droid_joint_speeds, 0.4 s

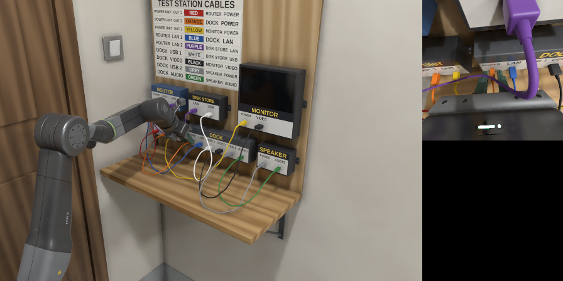R joints -17 31 59 -16 48 22, 749 102 909, 70 1 -71, 1 -100 0, 21. Torso joints 124. Base. Camera -201 -777 1426, 72 58 -37, 63 -78 0

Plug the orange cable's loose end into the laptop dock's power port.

[-0.02, -0.09, 0.07, -0.03, 0.00, 0.02, 0.82, 0.000, 0.000, 0.000, 0.000]
